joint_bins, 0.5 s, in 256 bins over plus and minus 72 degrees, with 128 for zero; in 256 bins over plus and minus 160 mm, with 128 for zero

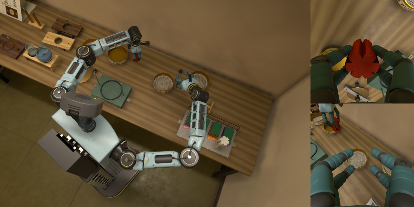R joints 107 55 -100 89 -51 47 -127, 605 -140 1114, 40 71 -58, 87 -49 0, 30, tips 18 -23 131, 19 23 131, -19 23 131, -19 -23 131. L joints 86 28 -81 55 -97 94 -101, 614 232 951, 0 0 -100, -61 -79 0, 32, tips 19 24 129, 19 -24 130, -19 -24 130, -19 24 130. Torso joints 678. Base. Camera -5 -407 2283, 31 22 -93, 65 -76 4

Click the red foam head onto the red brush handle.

128 128 128 128 128 128 128 69 128 128 128 128 128 128 128 128 128 128 128 128 128 128 128 128 128 128 128 39 128 128 128 128 128 128 128 128 128 128 128 128 128 108 84 97
